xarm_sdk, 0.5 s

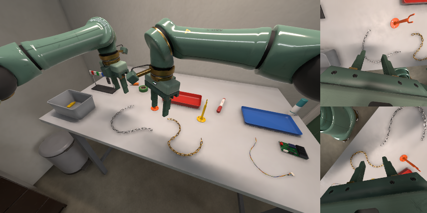R 525 65 162, -1 4 -100, 67 74 2, 50. L 634 254 157, 5 -8 -100, -45 -89 5, 47. Camera 216 14 437, 75 12 -65, 16 -99 0
right.set_servo_cartesian([524.9, 64.8, 162.4, 178.7, -2.0, 138.0])
right.set_gripper_position(385)
left.set_servo_cartesian([633.8, 253.7, 157.3, 177.1, -4.3, -26.8])
left.set_gripper_position(360)

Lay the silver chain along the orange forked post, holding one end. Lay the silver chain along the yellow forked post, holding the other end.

right.set_servo_cartesian([545.4, 101.0, 108.4, 178.5, -3.5, 117.2])
right.set_gripper_position(277)
left.set_servo_cartesian([672.1, 254.5, 107.7, 177.9, -7.2, -40.0])
left.set_gripper_position(244)
